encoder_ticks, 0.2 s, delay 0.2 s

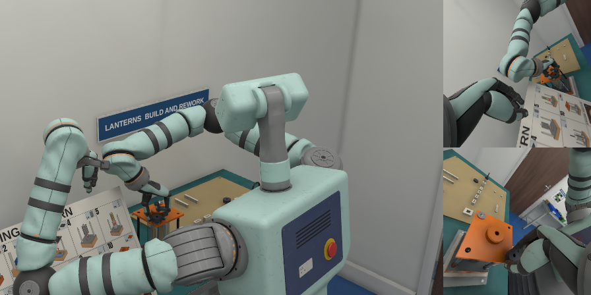R joints 118 21 -91 81 -109 141 -29, 408 2 171, 0 0 -100, -58 -82 0, 12, tips 12 21 104, 13 55 106, 5 37 60. L joints 61 52 8 122 139 -132 60, 426 200 323, 10 -14 -98, -58 80 -17, 9, tips 13 -29 105, 18 -50 105, 4 -50 106. Torso joints 199. Base. Camera -573 1013 957, 57 -73 -39, -78 -63 5
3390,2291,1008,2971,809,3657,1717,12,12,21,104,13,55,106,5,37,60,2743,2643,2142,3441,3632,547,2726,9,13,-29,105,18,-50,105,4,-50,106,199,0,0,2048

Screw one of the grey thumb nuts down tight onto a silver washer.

3182,2352,1248,2957,848,3597,2281,0,13,26,104,14,50,104,5,37,57,2736,2639,2143,3443,3629,546,2723,8,13,-29,105,18,-50,105,4,-50,106,201,0,0,2048
